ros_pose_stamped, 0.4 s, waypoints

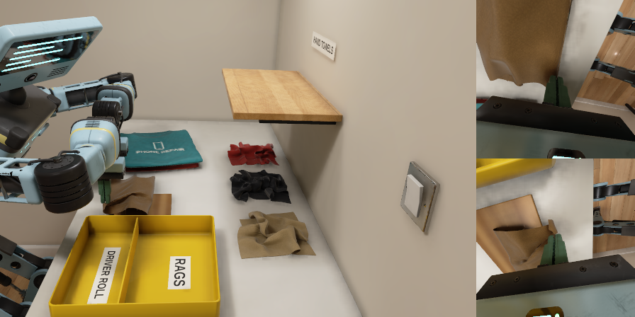R 397 -87 48, -1 0 -100, -100 0 1, 2. L 385 83 42, 0 1 -100, -100 0 0, 2. Base. Camera 627 -1196 661, 12 91 -40, 99 -10 5
right_pose: {position: {x: 0.3969, y: -0.0870, z: 0.0478}, orientation: {x: 0.709, y: -0.705, z: -0.004, w: 0.002}}
right_gripper: {position: 0.0018}
left_pose: {position: {x: 0.3845, y: 0.0826, z: 0.0418}, orientation: {x: -0.706, y: 0.708, z: 0.005, w: 0.003}}
left_gripper: {position: 0.0018}
base: {forward: 0.0000, left: 0.0000, turn_left: 0.000}

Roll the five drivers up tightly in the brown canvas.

right_pose: {position: {x: 0.4037, y: -0.0873, z: 0.0298}, orientation: {x: 0.709, y: -0.705, z: -0.003, w: 0.002}}
right_gripper: {position: 0.0044}
left_pose: {position: {x: 0.3946, y: 0.0832, z: 0.0242}, orientation: {x: -0.706, y: 0.708, z: 0.005, w: 0.004}}
left_gripper: {position: 0.0050}
base: {forward: -0.0001, left: 0.0001, turn_left: 0.000}
